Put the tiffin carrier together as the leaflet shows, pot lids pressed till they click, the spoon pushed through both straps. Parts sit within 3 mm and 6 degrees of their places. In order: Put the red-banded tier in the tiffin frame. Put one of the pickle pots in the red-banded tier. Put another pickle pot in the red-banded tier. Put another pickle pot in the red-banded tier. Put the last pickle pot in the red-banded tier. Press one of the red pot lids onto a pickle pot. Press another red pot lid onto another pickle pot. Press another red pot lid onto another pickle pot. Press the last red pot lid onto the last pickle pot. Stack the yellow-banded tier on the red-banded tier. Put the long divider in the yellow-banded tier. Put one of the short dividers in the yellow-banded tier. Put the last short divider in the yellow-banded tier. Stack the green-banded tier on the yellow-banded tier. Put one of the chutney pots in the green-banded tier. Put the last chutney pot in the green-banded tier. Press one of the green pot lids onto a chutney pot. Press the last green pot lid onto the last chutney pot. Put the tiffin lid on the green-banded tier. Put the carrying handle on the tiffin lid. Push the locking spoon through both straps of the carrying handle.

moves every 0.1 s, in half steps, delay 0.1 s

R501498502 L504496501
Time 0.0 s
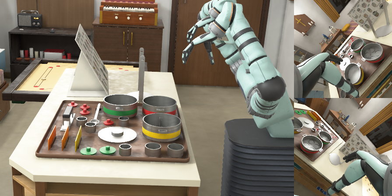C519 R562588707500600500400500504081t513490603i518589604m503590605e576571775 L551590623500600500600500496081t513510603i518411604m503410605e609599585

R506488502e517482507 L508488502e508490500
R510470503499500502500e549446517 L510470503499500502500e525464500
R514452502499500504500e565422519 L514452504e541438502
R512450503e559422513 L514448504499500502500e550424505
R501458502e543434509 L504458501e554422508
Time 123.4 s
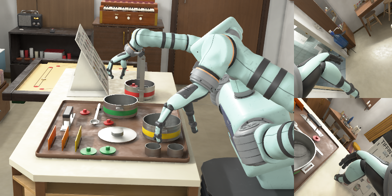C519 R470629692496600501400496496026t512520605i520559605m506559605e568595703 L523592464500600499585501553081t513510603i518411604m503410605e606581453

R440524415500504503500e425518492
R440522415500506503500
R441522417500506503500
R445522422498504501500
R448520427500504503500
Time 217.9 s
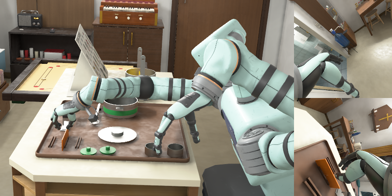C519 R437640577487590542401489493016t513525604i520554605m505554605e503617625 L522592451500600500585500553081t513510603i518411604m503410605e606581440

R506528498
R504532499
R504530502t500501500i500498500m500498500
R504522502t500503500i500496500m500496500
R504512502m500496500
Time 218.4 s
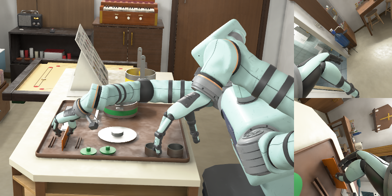C519 R437647577487590542401489493016t513525604i520554605m505554605e503621625 L522592451500600500585500553081t513510603i518411604m503410605e606581440

R503506500t500503500i500496500m500495500
Rt500503500i500496500m500495500
Ri500496500m500495500
Rt500503500i500496500m500495500
Rt500503500i500495500m500495500
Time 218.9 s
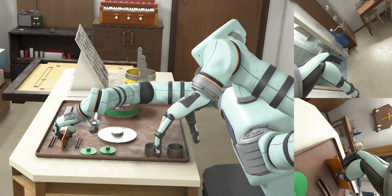C519 R438650577487590542401489493005t513529604i520548605m505547605e503622625 L522592451500600500585501553081t513510603i518411604m503410605e606581440

Rt500503500i500495500
Rt500499500i500498500m500499500
Rt501509497i498497498m499496497
Rt502519492i497493496m499492495
Rt503526488i497490495m499489493
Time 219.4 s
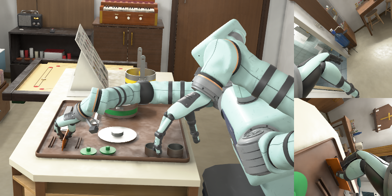C519 R438649577487590542401489493001t513530604i520543605m505543605e503622625 L522592451500600500585501553081t513510603i518411604m503410605e606581440

R504494502
R504476502t503523489i498489495m499488493
R504452502i497489495
R504432502
R501416502i496490495
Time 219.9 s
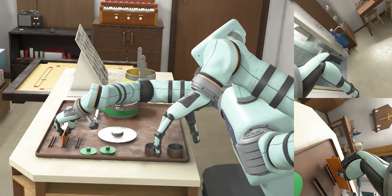C519 R438645577487590541401489493000t513533604i521543605m505543605e503620625 L522592451500600500585500553081t513510603i518411604m503410605e606581441

R501406502
R504402502
R504400502
R504404502
R504416502
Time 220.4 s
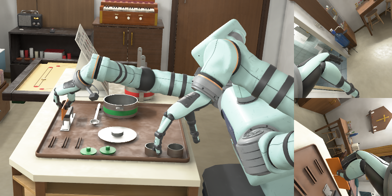C519 R437620577487590541401489493000t513533603i521543604m506543605e503607621 L522592451500600500585501553081t513510603i518411604m503410605e606581441

R504428502
R502446503
R502464503
R504478502
R504488502
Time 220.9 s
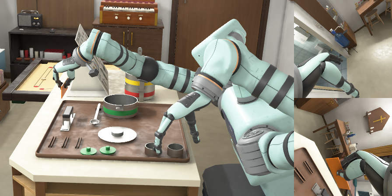C519 R437603577487590541401489493000t513533603i521543604m506543605e505597616 L522592451500600500585501553081t513510603i518411604m503410605e606581440

hold
hold
hold
B500499500
B499494500
B497488500
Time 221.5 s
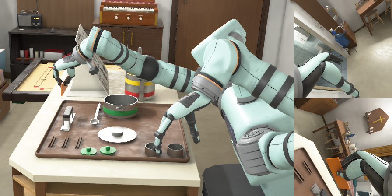C519 R438602577487590542401489493000t513533603i521543604m506543605e505596616 L522592451500600500585500553081t513510603i518411604m503410605e606581441

B496482500
B495476500
B493470500
B492464500
B491459500
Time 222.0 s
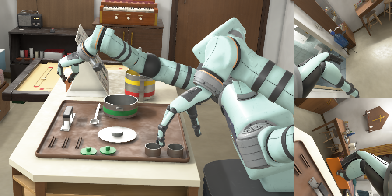C519 R440602588487590542401489493000t513533603i521543604m506543605e507597628 L524592462500600500585500553081t513510603i518411604m503410605e608581452

B490454500
B489450500
B488445500
B487441500
B486438500
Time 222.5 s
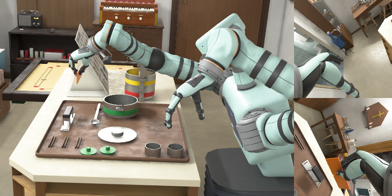C519 R445602614487590542401489493000t513533603i521543604m506543605e512597654 L529592488500600500585500553081t513510603i518411604m503410605e613581478

B486436500
R504496502 B486434500
B485431500
B484430500
B484430500
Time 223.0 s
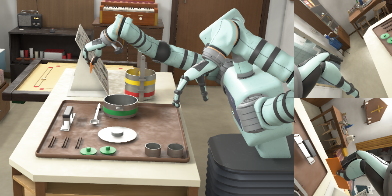C519 R451602650487590542401489493000t513533603i521543604m506543605e519596689 L536592524500600500585500553081t513510603i518411604m503410605e620581514

B485429499
B485430499
B485431500
B485433500
B485435500
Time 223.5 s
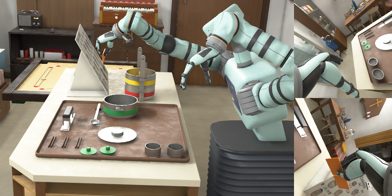C519 R459602690487590541401489493000t513533603i521543604m506543605e526596728 L543592564500600500585500553081t513510603i518411604m503410605e627581553

B486438500
B487441500
B488444500
B489448500
B490453500
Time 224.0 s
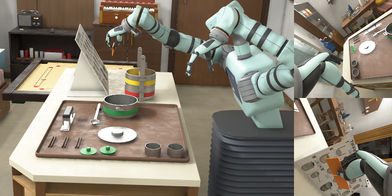C519 R465602724487590541401489493000t513533603i521543604m506543605e533596762 L550592598500600499585501553081t513510603i518411604m503410605e634581587

B491459500
B492464500
B493469500
B494474500
B496481500
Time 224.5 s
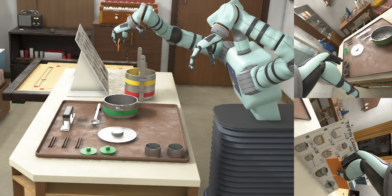C519 R469602746487590541401489493000t513533603i521543604m506543605e537596785 L554592620500600499585501553081t513510603i518411604m503410605e638581609

B497487500
B498493500
hold
hold
hold
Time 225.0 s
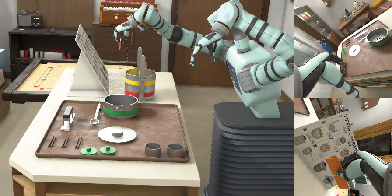C519 R471602753487590541401489493000t513533603i521543604m506543605e539596791 L555592627500600499585501553081t513510603i518411604m503410605e639581616

hold
hold
R504494495500492500500
R501494484500482500500
R500494476500474500500
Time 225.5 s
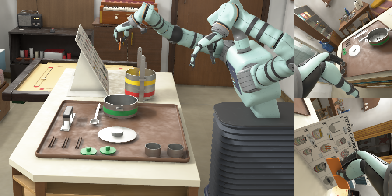C519 R471602752486590541401489490000t513533603i521543604m506543605e539596791 L555592626500600500585501553081t513510603i518411604m503410605e639581616

R499496471500470500500
R498498470498466501500
R500498468498464501500
R504498470500464500500
R510498473500466500500
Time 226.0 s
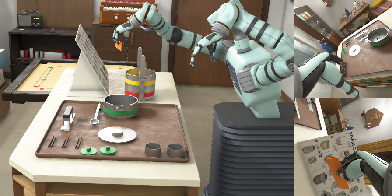C519 R470602743474590535408489462000t513533603i521543604m506543605e538598791 L555592626500600500585500553081t513510603i518411604m503410605e639581616

R515500477500466500500
R520502480498464501500
R527502483498464501500
R531502485499466498500
R534502486499466498500
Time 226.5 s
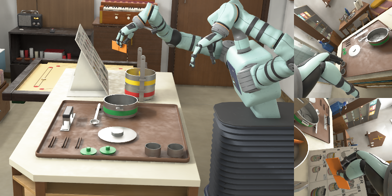C519 R474602736463590525426488434000t513533603i521543604m506543605e537603796 L555592626500600500585500553081t513510603i518411604m503410605e639581616

R535502487500464500500
R536502489500464500500
R536502489499466498500
R535504487499466498500
R535504487500464497500t504523488m498487492
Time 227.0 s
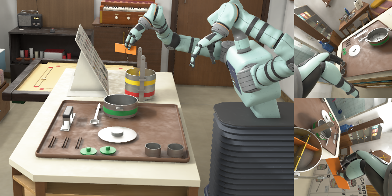C519 R483604732457590512452488413000t513533603i521543604m506543605e537608802 L555592626500600500585500553081t513510603i518411604m503410605e639581616

R536504489500464497500
R536502489499464498500
R535502487500466500500
R535502487500466500500
R535504487499464498500
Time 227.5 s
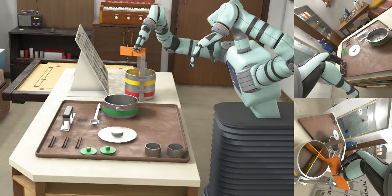C519 R492605728456590497483489402000t514533603i522543605m505543605e537613804 L555592626500600500585500553081t513510603i518411604m503410605e639581616

R533506488499464498500
R530514491502468499500
R526522491502472499500
R518536494500484500500
R509546499
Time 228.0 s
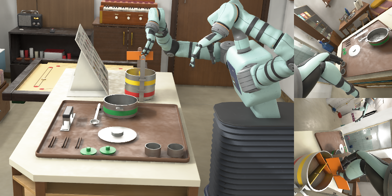C519 R501609725459590484515489402000t514533603i522543605m505543605e537618804 L555592626500600500585501553081t513510603i518411604m503410605e639581616

R504538502
R502524503
hold
R503500500
hold
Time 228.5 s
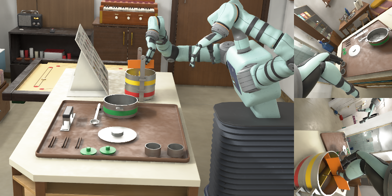C519 R502618725459590483516489402000t514533603i522543605m505543605e537625806 L555592626500600500585500553081t513510603i518411604m503410605e639581616

hold
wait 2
Rt502523489
hold
hold
R503498500500498500500
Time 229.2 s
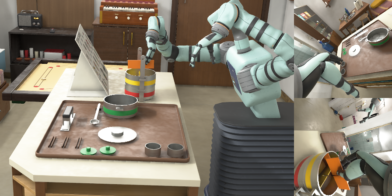C519 R502618724459590483516489402000t513533603i522543604m505543605e537625806 L555592626500600500585500553081t513510603i518411604m503410605e639581616

R500502497500496503500
R499504496501496504500
R502504496
R503502498500498503500
R503504500
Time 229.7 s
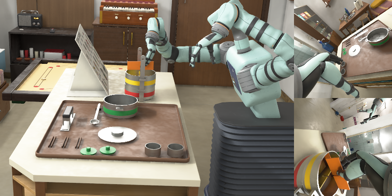C519 R502620723458589483519490402000t513533603i521543604m505543605e537626805 L555592626500600500585500553081t513510603i518411604m503410605e639581616

R502508503
R504508502
R506508501
R507508503
R505506504
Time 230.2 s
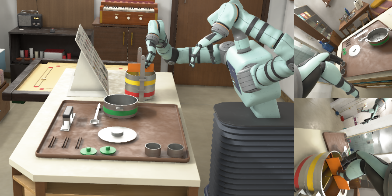C519 R502623723457589482519490402000t513533603i522543604m505543605e537628805 L555592626500600500585500553081t513510603i518411604m503410605e639581616

R502504503
R501504502
R501502502
R500500500
R498500501
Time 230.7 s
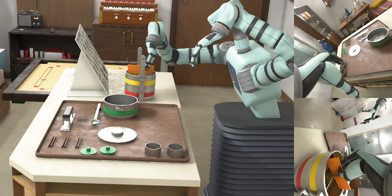C519 R502624723457589482519490402000t513533603i521543604m505543605e538630806 L555592626500600500585501553081t513510603i518411604m503410605e639581616

R497498502
R497498502
hold
R504502502
R505504504
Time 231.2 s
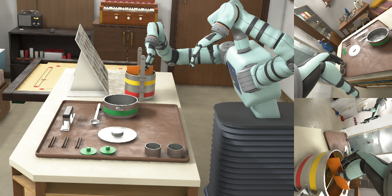C519 R501625723458589482519490402000t513533603i521543604m505543605e538630805 L555592626500600500585500553081t513510603i518411604m503410605e639581616

R505506507
R505506507
R503506505
R502508503
R502508503
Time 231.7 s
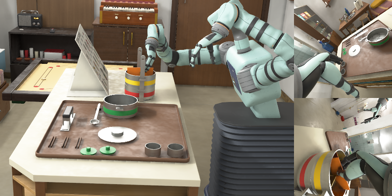C519 R502627724457589482519490402000t513533603i521543604m505543605e538632807 L555592626500600500585500553081t513510603i518411604m503410605e639581616

R502506503
R502502503
R502500503
R502498506
R502498506
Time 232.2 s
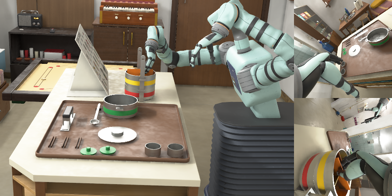C519 R502629724457589482519490402000t513533603i521543604m505543605e539634807 L555592626500600500585501553081t513510603i518411604m503410605e639581616

R502498506
R502498506
hold
R502498503
R503500500e500508493
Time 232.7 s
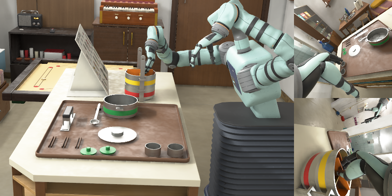C519 R501629725458589482519490402000t513533603i521543604m505543605e539634808 L555592626500600500585500553081t513510603i518411604m503410605e639581616

R502502499e500510490
R502504499
R503506500
R503508500
R503508500
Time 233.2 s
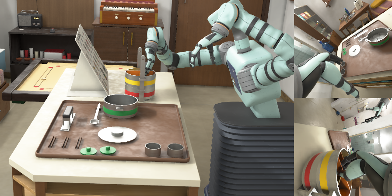C519 R501632725458589482519490402000t513533603i521543604m505543605e539636807 L555592626500600500585500553081t513510603i518411604m503410605e639581616

R504508502
R502506503
R501502502
hold
hold
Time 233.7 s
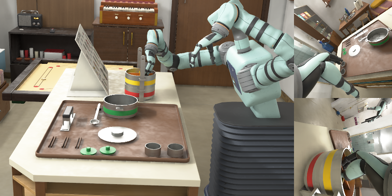C519 R501634725458589482519490402000t513533603i521543604m505543605e540638808 L555592626500600500585500553081t513510603i518411604m503410605e639581616

hold
Rt501512495i497494498m499493496
Rt500499500i500499500m500499500
Ri500501500m500501500
Rt500499500i501502500m500502500
Rt500499500i500503500m500503500
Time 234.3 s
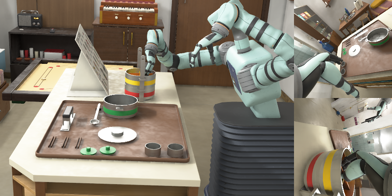C519 R501634725458589482519490402001t513530604i522544605m505544605e540638807 L555592626500600500585500553081t513510603i518411604m503410605e639581616

R502496503t500498500i500503500m500503500
Rt500495500i500506500m500507500
Ri499506500
Rt500498500
R503496500
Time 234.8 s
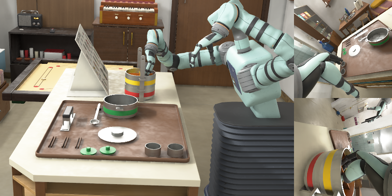C519 R501634725458589482519490402012t513526604i521550605m505551605e540638808 L555592626500600500585500553081t513510603i518411604m503410605e639581616

Rt500500501
hold
R502496503
R502494503
R502480503
R505460504
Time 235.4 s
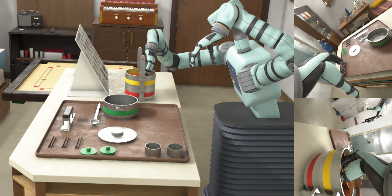C519 R501633725458589482519490402013t513526605i521552605m505552605e540637808 L555592626500600500585500553081t513510603i518411604m503410605e639581616

R510450510497506500500
R515454521492520496500
R518460529487528495500t500498500i499503501m500503500
R520460532487530495500
R523460533487530495500
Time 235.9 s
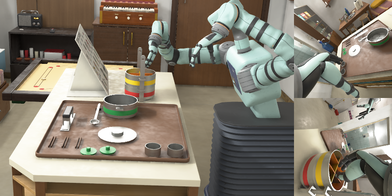C519 R504622730458589483504483402015t513526605i520553605m505553605e539631812 L555592626500600500585500553081t513510603i518411604m503410605e639581616

R523460533487532495500i500501500e510486532
R522460534487532495500e509486530
R517460534487532495500
R513462535487532495500
R507462534487530495500
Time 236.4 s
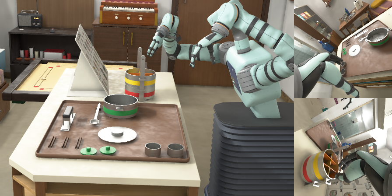C519 R508611739458589485473471408018t513525605i520555606m505555605e541625822 L555592626500600500585500553081t513510603i518411604m503410605e639581616

R503462532487530495500
R499462533487532495500
R494462533488532496500
R489462533488532496500
R483464532485532496500
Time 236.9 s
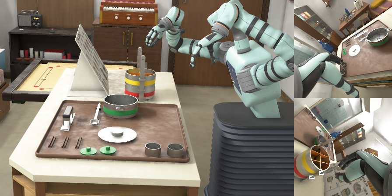C519 R507602748458590486445463425018t513525605i520555606m505555605e544617829 L555592626500600500585501553081t513510603i518411604m503410605e639581616

R479464532485532496500
R474464533487532495500
R474464533488532496500e500480497
R475464530488530496500
R475464530488530496500
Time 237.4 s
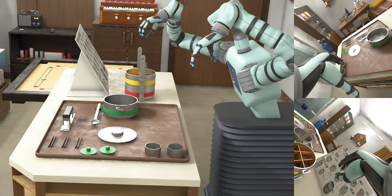C519 R499592756459590487424458450018t513525605i520555606m505555605e546609830 L555592626500600500585501553081t513510603i518411604m503410605e639581616

R478470528488528496500
R482474523490524497500
R488478518494516499500
R494486512496510501500
R497492507497506500500
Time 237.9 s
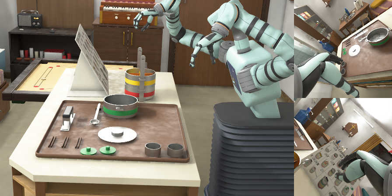C519 R493586761460591488414458471018t513525605i520555606m505555605e546603829 L555592626500600500585501553081t513510603i518411604m503410605e639581616

R499494506497504500500
hold
hold
hold
B500502500
B500509500
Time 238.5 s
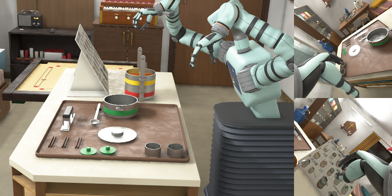C519 R493585762460591487413458474018t513525605i520555606m505555605e547602829 L555592626500600500585501553081t513510603i518411604m503410605e639581616

B500519500
B500528500
B500537501
B500546501
B500553500
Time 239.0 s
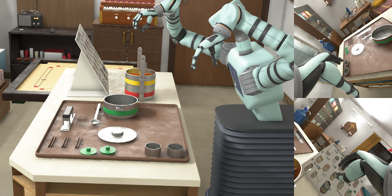C519 R493586751460591487413458474018t513525605i520555606m505555605e547602817 L556592615500600499585501553081t513510603i518411604m503410605e640581604

B500559500
B500563501
R502496496 B500566501
B500568501
B500567501
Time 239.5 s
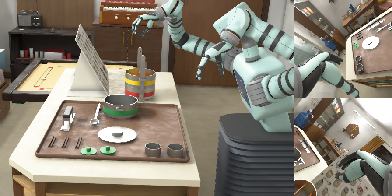C519 R494586717460591487413458473018t513525605i520555606m505555605e548602784 L557592581500600499585501553081t513510603i518411604m503410605e641581571

B500566501
B500563501
B500558500
B500552500
B500545501
